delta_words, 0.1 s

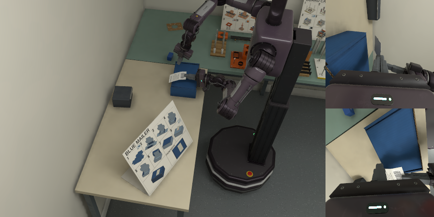R 104 1378 1573, -24 97 4, 85 23 -47, 0. L 146 1414 1484, -93 14 34, -14 -99 5, 0. Base. Camera 2382, 0 76 65, 100 0 0

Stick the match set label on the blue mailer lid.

R away 1 L right 37 down 2 away 54 cw 1 close 1 B500500500
